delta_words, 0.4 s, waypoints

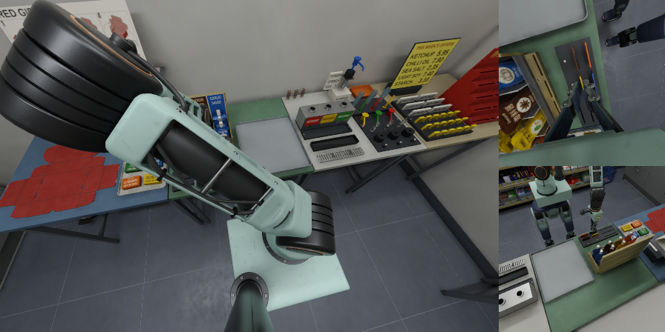R -161 636 382, 0 100 1, 22 1 -98, 9. Base. Camera 757, 0 87 50, 100 0 0

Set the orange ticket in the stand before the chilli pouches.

R right 63 down 23 near 34 tipnear 1 open 13 B500500500
